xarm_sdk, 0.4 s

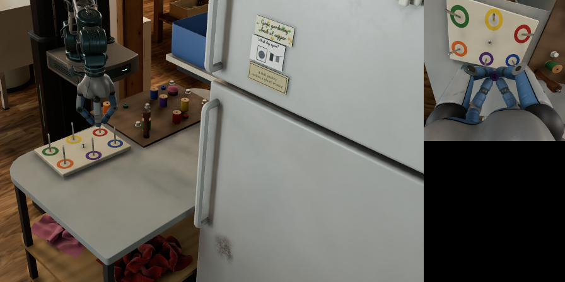R 591 -318 141, -1 1 -100, 54 84 0, 16, tips 0 -17 158, 18 0 157, 0 18 158, -18 0 157. Camera 1808 -1103 988, -57 62 -54, 70 71 7
arm.set_servo_cartesian([590.7, -317.6, 140.9, 179.9, -0.5, 147.5])
arm.set_gripper_position(86)
arm.move_thumb(0.0, -17.0, 157.8)
arm.move_index(17.9, 0.0, 157.4)
arm.move_middle(0.0, 18.2, 157.7)
arm.move_ring(-17.8, 0.0, 157.1)

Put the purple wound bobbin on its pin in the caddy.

arm.set_servo_cartesian([596.3, -345.1, 115.2, 180.3, 0.1, 146.0])
arm.set_gripper_position(8)
arm.move_thumb(0.0, -13.5, 156.4)
arm.move_index(13.4, 0.0, 155.3)
arm.move_middle(0.0, 12.7, 155.3)
arm.move_ring(-13.9, 0.0, 155.2)
